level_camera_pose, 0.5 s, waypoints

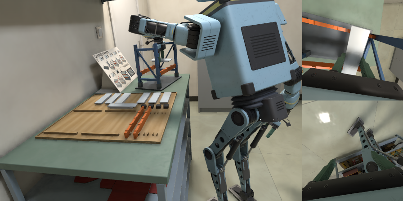R 734 819 1263, -55 83 -9, -19 -23 -96, 110. L 47 259 1499, 7 99 12, 51 -14 85, 43. Base. Camera 1271, -4 36 93, 99 10 0
R683705566445583491481477404110 L512565625507599512551486585043 B500500500

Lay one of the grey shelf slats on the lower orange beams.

L515568626507599512551486585034
